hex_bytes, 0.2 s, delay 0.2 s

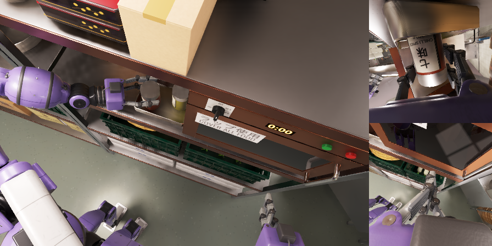R 272 721 9, 12 69 71, 99 0 -17, 0. L -72 822 404, 96 20 17, -18 0 98, 66. Camera 912, 5 94 33, 100 -6 0

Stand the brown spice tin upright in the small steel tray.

800800800800800800FFB8008008018008008008EB
